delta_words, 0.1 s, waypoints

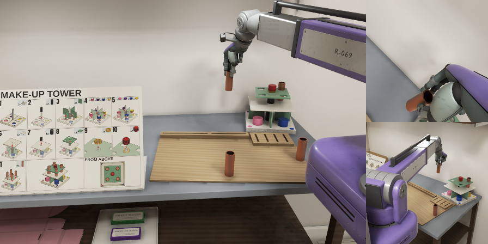R 177 306 1182, -1 100 0, -22 0 98, 20, tips 15 31 122, 24 65 123, 6 65 123, -8 28 65, -17 31 57. Base. Camera 538, 0 39 92, 100 1 0

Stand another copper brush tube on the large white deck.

R right 100 down 10 away 60 cw 10 close 15t502519493i498489498m500490496r500500498l500500501
